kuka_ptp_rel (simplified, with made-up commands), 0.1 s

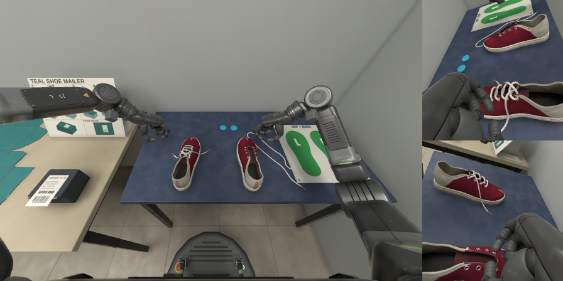R joints 47 35 -19 91 82 -100 -27, 470 -211 173, -23 10 -97, 43 90 -1, 6, tips 18 32 106, 18 61 108, 7 44 74, -10 40 66, -21 39 59. L joints 117 49 -133 90 -31 48 128, 472 210 172, -23 -11 -97, -42 91 0, 5, tips 18 -32 106, 18 -61 108, 6 -44 74, -10 -40 66, -21 -39 60. Torso joints 275. Base. Head 0 46. Camera 100 2 602, 66 0 -76, 0 -100 0

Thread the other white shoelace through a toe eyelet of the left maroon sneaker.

R: PTP_REL {A1 0.04, A2 -0.04, A3 -0.05, A4 0.02, A5 -0.04, A6 0.00, A7 0.06}
R: GRIP(6.0)
L: PTP_REL {A1 -0.13, A2 -0.08, A3 0.07, A4 -0.27, A5 0.16, A6 0.33, A7 -0.03}
SET_base({forward 0.0, left -27.4, turn_left -0.01})
